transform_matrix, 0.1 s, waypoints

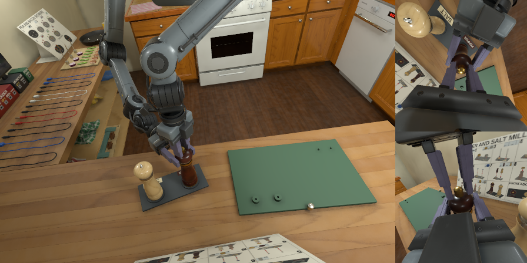R 532 110 156, 48 87 -9, 87 -49 0, 55. L 533 109 193, 0 0 -100, -96 29 0, 27. Base. Camera 898 328 686, -64 -28 -71, -29 95 -11
right matrix: 0.043 0.874 0.484 0.532 0.077 -0.486 0.871 0.110 0.996 0.000 -0.089 0.156; gripper: 0.055
left matrix: -0.291 -0.957 -0.002 0.533 -0.957 0.291 -0.001 0.109 0.002 0.002 -1.000 0.193; gripper: 0.027
base: 0.000 0.000 0.000

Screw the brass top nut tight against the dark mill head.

right matrix: 0.047 0.871 0.489 0.532 0.082 -0.491 0.867 0.110 0.996 0.000 -0.094 0.156; gripper: 0.045
left matrix: 0.188 -0.982 -0.002 0.532 -0.982 -0.188 -0.001 0.109 0.001 0.002 -1.000 0.192
